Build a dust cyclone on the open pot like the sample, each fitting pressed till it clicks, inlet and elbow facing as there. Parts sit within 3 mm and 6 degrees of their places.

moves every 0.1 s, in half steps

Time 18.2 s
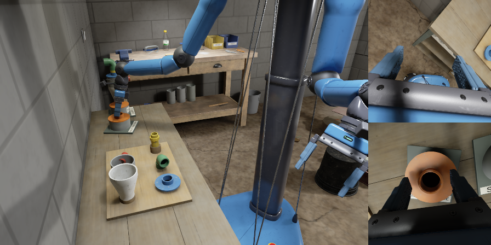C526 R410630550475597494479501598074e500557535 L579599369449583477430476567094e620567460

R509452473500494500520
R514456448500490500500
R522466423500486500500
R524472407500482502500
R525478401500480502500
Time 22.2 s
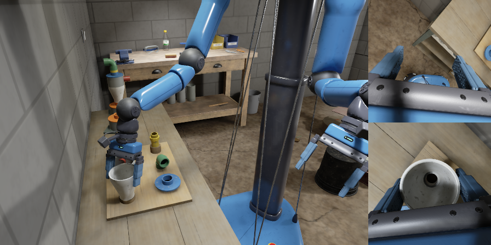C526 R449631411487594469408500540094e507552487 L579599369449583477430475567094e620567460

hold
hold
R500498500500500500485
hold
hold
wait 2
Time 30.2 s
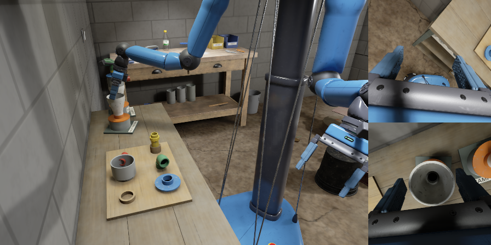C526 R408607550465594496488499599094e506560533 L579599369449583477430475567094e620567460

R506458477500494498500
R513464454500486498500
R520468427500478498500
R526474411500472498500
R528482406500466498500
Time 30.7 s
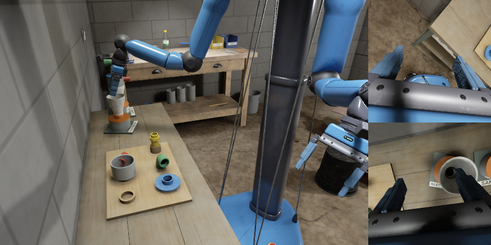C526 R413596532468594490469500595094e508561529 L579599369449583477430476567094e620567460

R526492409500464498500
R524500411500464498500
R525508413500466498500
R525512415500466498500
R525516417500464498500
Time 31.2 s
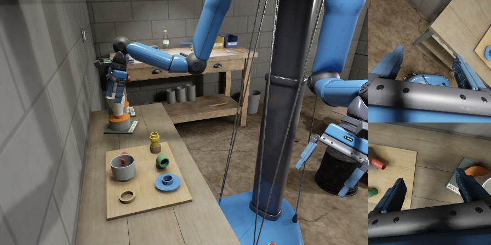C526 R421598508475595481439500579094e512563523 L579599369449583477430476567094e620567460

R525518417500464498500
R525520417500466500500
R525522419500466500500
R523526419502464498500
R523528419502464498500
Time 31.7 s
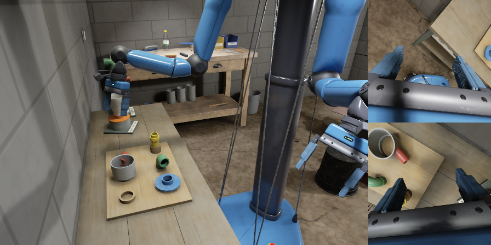C526 R428604484484595475415500553094e514563518 L579599369449583477430476567094e620567460

R524530421500466498500
R526532421500466500500
R526534421500464500500
R526538421502464500500
R525542419502464500500
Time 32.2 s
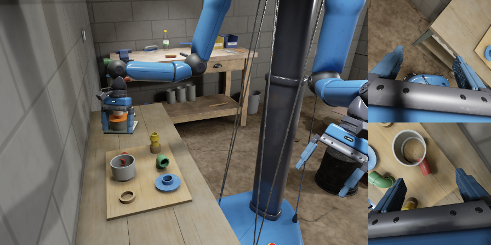C526 R435614462493596473402499522094e512562512 L579599369449583477430476567094e620567460

R525546419500466500500
R524550421500470498500
R520552429500474500500
R516546446500480500500
R510538467500490500500
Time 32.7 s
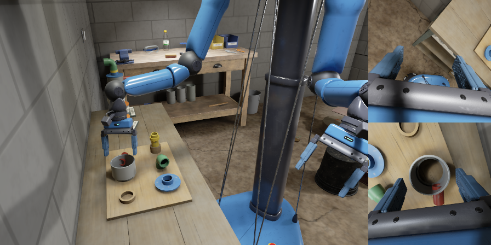C526 R440628443501596473400500497094e506558503 L579599369449583477430476567094e620567460

R504524483500496500500
R502508496
hold
hold
hold
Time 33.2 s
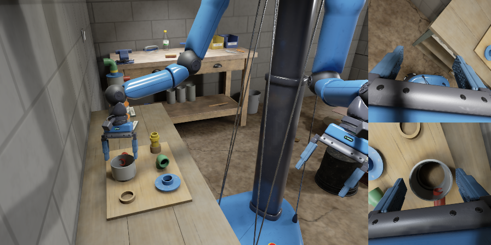C526 R441630442501596473400500496094e505557501 L579599369449583477430476567094e620567460

R500512500498502500500
R500526500
R500534500
R500536500
R500534500
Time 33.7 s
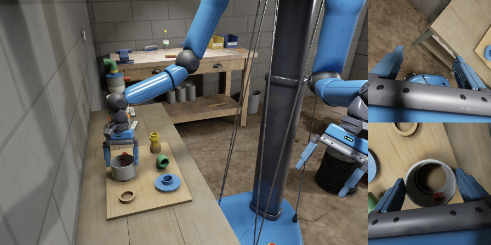C526 R441638442501596472400500497094e503556500 L579599369449583477430476567094e620567460

R500530500
R500524500
R500518500
hold
R500502502
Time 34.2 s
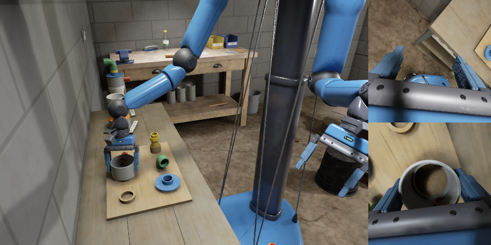C526 R441643442501596472400500497094e501554498 L579599369449583477430476567094e620567460

hold
R500500502500500502485
R500500500
hold
hold
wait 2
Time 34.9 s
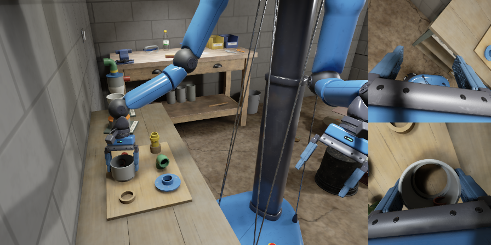C526 R441643442500596472400499497091e501554499 L579599369449583477430475567094e620567460

R500484504500502498500
R497468510500504498500
R491454529500510500500
R485446550500516500500
R481438564500524500500
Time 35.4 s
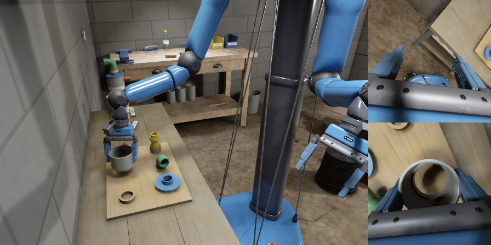C526 R439634448499596472400500505091e506558504 L579599369449583477430475567094e620567460

R480436573500532500500
R478440573500534500500
R478444571502536500500
R478446571502536500500
R478448571500536500500
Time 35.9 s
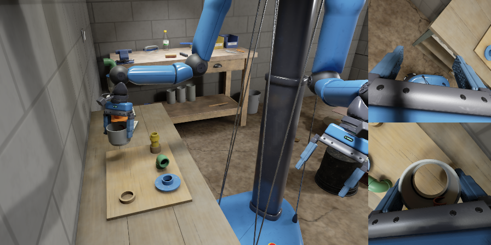C526 R433619467491596474406500533091e513562513 L579599369449583477430475567094e620567460

R478450571500536500500
R478452573502536500500
R478454573502536500500
R478456573500534500500
R478458573500534500500
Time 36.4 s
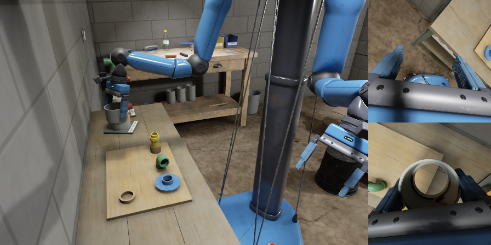C526 R426605489482596479425500566091e514563518 L579599369449583477430475567094e620567460

R478460575502536500500
R478462575502536500500
R478464575500536502500
R478466577500536502500
R480470579502536500500
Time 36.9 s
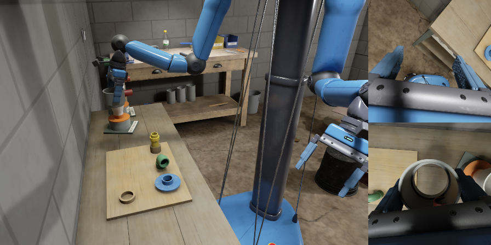C526 R420594510475596487452500588091e511562522 L579599369449583477430475567094e620567460

R479476581502536500500
R477480583500534500500
R477488585500532500500
R477496583502530500500
R483504564502520500500
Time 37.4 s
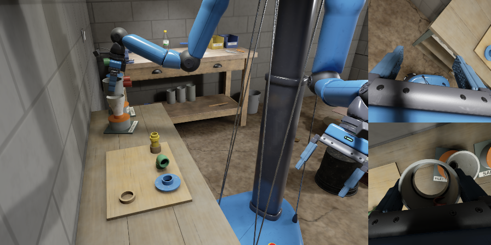C526 R414590533473596496483499598091e505560528 L579599369449583477430475567094e620567460

R490508541500510500500
R496506519500504500500
hold
hold
hold
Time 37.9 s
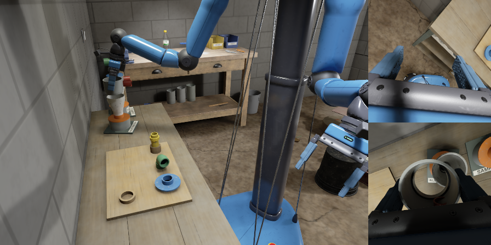C526 R412592538473596497487499599091e504559529 L579599369449583477430476567094e620567460

hold
R496500519500504500500
R490504537500508500500
R487512550500512500500
R486520554500512502500
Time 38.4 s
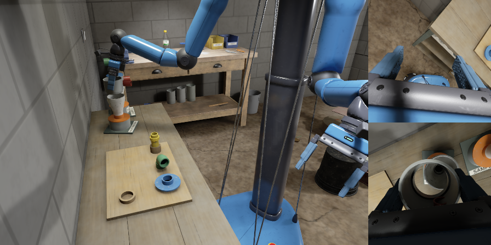C526 R411593545473596499493499600091e502558532 L579599369449583477430475567094e620567460

R490526537500508502500
R496530517
R500528504
R502524500
R502522500
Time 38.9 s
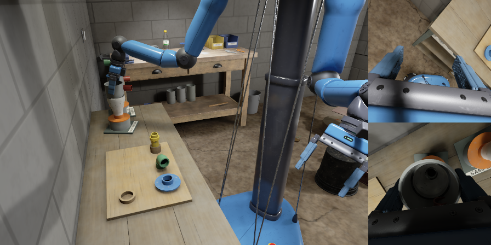C526 R409601551472596500497499600091e502558533 L579599369449583477430476567094e620567460

R500520500
R500512500
hold
hold
hold
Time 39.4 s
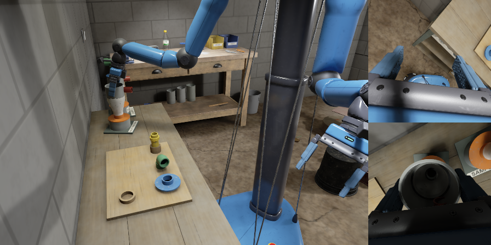C526 R409603551471596500496499600091e503558533 L579599369449583477430475567094e620567460

R500516500
R500522500
R500530502
R500536502
R498538502
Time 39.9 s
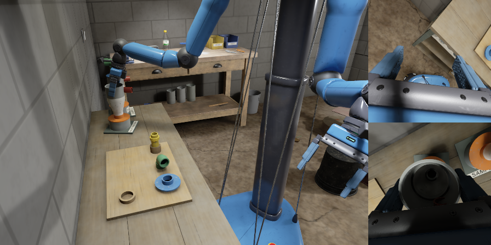C526 R409603551470595500497499600091e503558533 L580599368448582477430475567094e620566460

R498542502
R500544502
R500542502
R500530502
R502516500
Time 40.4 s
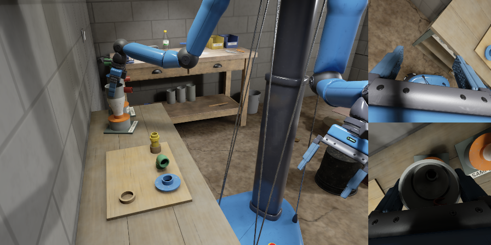C526 R409603551469595500497499600091e503559533 L580599368448582477430475567094e620567460

R502504500
R502494500
R502492500
hold
hold
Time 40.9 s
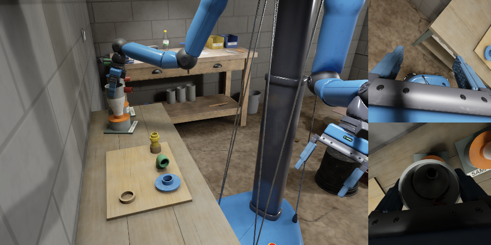C526 R409603551472596500497499600091e503559533 L579599369449583477430476567094e620567460

R500492500500500500510
hold
R500484500
R500466500
R504456500
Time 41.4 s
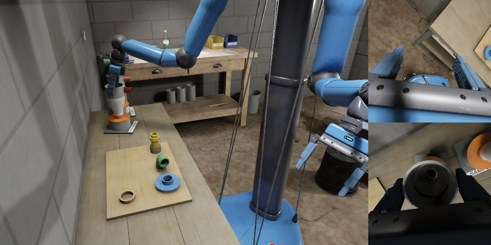C526 R409598551471596500497499600094e502558533 L579599369449583477430476567094e620567460

R504450500
R505450493
R512460481500496498500
R524468459500492498472
R537470438500488500500
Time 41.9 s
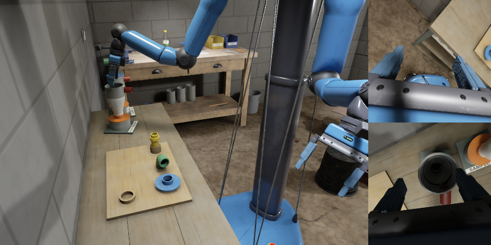C526 R413586544472596499493499600094e502558532 L579599369449583477430476567094e620567460

R548476420500484500500
R553486412500480500500
R555496410500478500500
R555504410498478500500
R553510410498476500500
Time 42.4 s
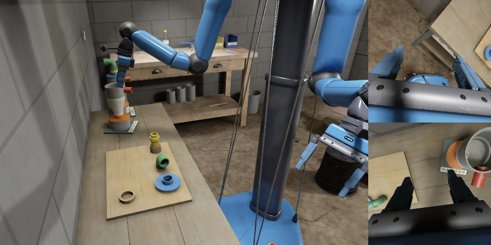C526 R428584520472596493473499596066e514563525 L579599369449583477430476567094e620567460

R553516410498476500500
R553522410498476500500
R553524410498474500500
R553528412500472500500
R551530412498472500500
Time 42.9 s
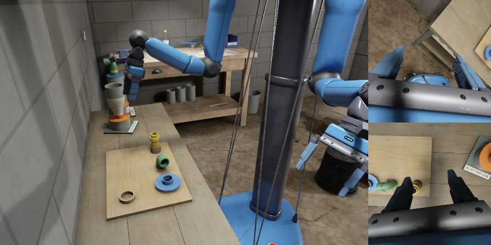C526 R442591495474596487450498587066e528566521 L579599369449583477430476567094e620567460

R551534414498472498500
R551538414498472498500
R551540416498472500500
R551540416498470500500
R551542416498470500500
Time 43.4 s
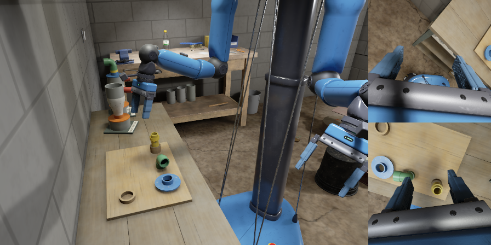C526 R457602471479596479428499570066e535567522 L579599369449583477430476567094e620567460

R549546418498472500500
R548550420498474500500
R548552420498474500500
R546554421498474500500
R544554423498476500500
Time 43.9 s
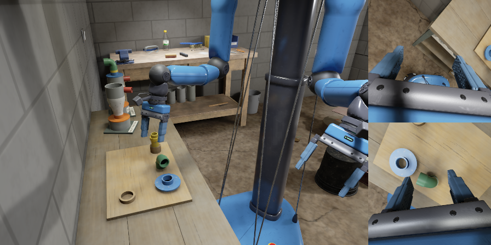C526 R470616448485595474413499549066e536567520 L579599369449583477430476567094e620567460

R544558425498478500500
R543564429498478498500
R537566434498480498500
R532568444500484500500
R524560459500490500500
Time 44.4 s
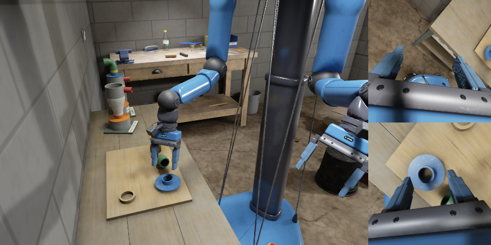C526 R482634431490595472405500533066e532566513 L579599369449583477430476567094e620567460

R514546476498494500500
R505530489
hold
hold
hold
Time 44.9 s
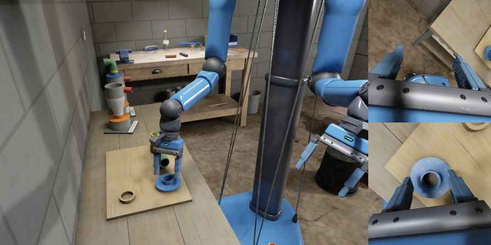C526 R483640429490595471405500531066e531566511 L579599369449583477430476567094e620567460

hold
R500516498
R500530498
R500530498
R500522500
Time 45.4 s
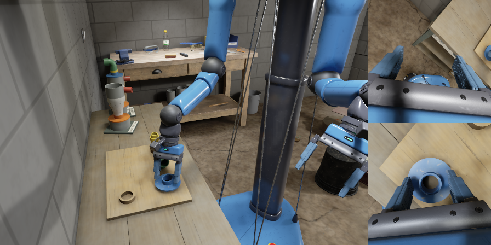C526 R482645428491595471405500531066e530565509 L579599369449583477430475567094e620567460

R500512502
hold
hold
R500500500500500500464
hold
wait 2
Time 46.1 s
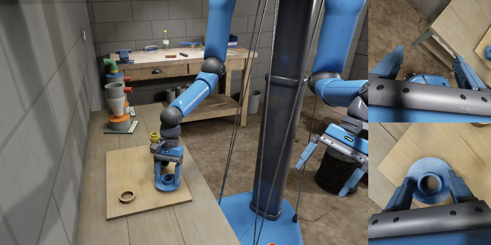C526 R482646428491595471405500531066e530565509 L579599369449583477430475567094e620567460

hold
hold
hold
hold
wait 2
R500480500
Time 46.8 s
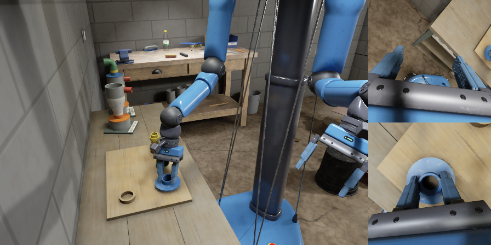C526 R482646428490595471405500531041e530565509 L579599369449583477430475567094e620567460

R498458502
R498434504
R497414508500502500500
R490402517500504500500
R485400526502506500500
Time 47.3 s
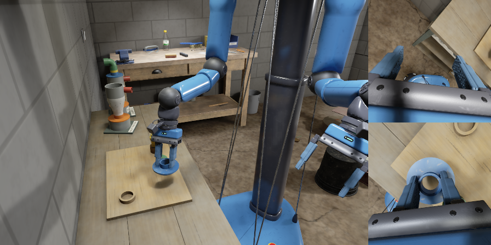C526 R481627431490595470405500532041e533566513 L579599369449583477430475567094e620567460

R478402535502508500500
R473406545500510500500
R468414556500514500500
R461422563502516500500
R455430571502520500500
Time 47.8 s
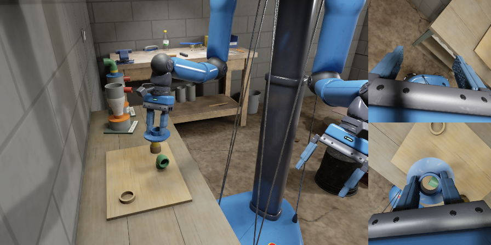C526 R473602444487595472410500543041e533567517 L579599369449583477430475567094e620567460

R452438578500522500500
R449448582500524500500
R447456586502528500500
R445462588502528500500
R444468593500528500500
